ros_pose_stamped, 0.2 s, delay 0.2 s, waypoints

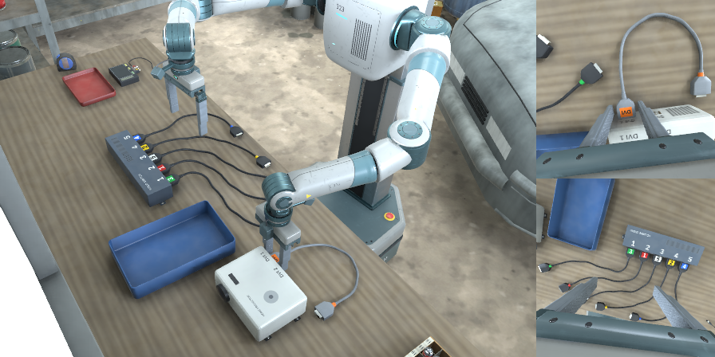R 716 -99 1035, 0 0 -100, 0 -100 0, 128. L 761 328 837, 0 0 -100, 12 99 0, 56. Camera 1335 886 1921, -50 -51 -70, -74 68 2
right_pose: {position: {x: 0.7158, y: -0.0985, z: 1.0353}, orientation: {x: 1.000, y: 0.000, z: -0.001, w: 0.001}}
right_gripper: {position: 0.1280}
left_pose: {position: {x: 0.7605, y: 0.3283, z: 0.8373}, orientation: {x: 0.058, y: 0.998, z: 0.001, w: 0.000}}
left_gripper: {position: 0.0559}

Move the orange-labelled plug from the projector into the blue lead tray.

right_pose: {position: {x: 0.7156, y: -0.0980, z: 1.0353}, orientation: {x: 1.000, y: 0.000, z: -0.001, w: 0.001}}
left_pose: {position: {x: 0.7599, y: 0.3282, z: 0.8346}, orientation: {x: 0.058, y: 0.998, z: 0.001, w: 0.001}}
left_gripper: {position: 0.0159}
